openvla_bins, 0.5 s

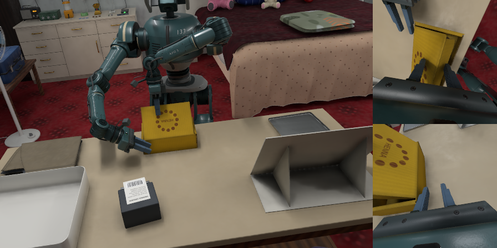R -158 98 1307, 86 39 34, 12 50 -86, 30. L -123 -58 1379, 10 94 33, -9 -32 94, 47. Base. Camera 1593, -8 -86 -51

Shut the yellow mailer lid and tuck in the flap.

128 128 128 128 128 128 70 129 144 151 97 131 126 128 128 128 128
